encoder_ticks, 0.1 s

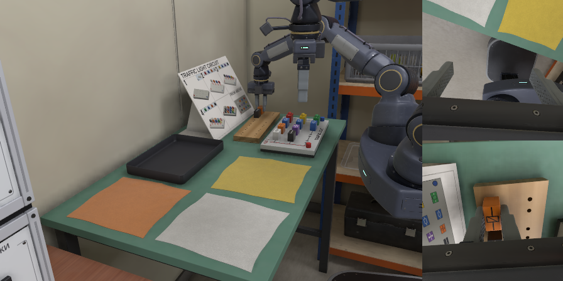R joints 31 51 -7 53 -12 65 70, 530 -548 45, 0 0 -100, -98 20 0, 21. L joints -30 2 -14 98 -19 86 19, 369 210 323, 0 0 -100, 0 -100 0, 110. Torso joints 496. Base. Camera 390 1112 550, 21 -91 -37, -98 -20 -4
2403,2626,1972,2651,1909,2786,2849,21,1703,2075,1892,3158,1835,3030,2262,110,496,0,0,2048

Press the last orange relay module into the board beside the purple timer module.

2401,2621,1971,2652,1909,2791,2849,0,1703,2075,1892,3158,1835,3030,2262,110,496,0,0,2048
